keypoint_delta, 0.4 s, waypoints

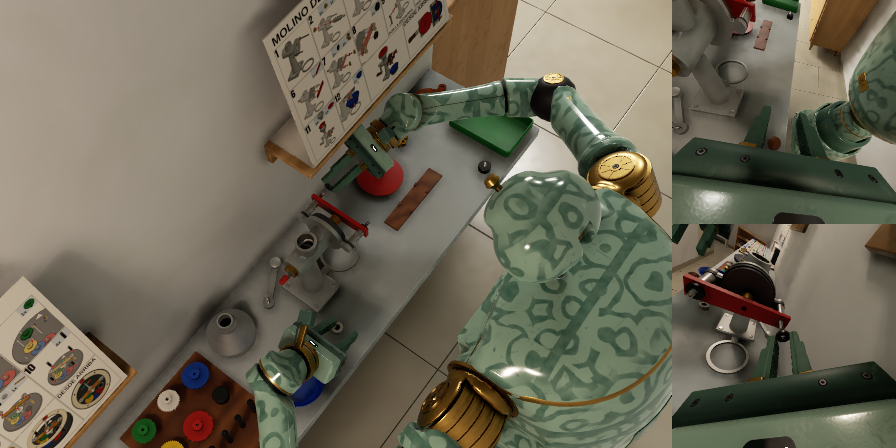R -99 1365 827, -74 23 -63, -60 -65 47, 17. L -82 1382 518, 50 61 62, 78 0 -63, 37. Base. Camera 2315, -6 88 47, 100 7 0

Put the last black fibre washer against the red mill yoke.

R498500498491489508511511492 L500500500 B500500500
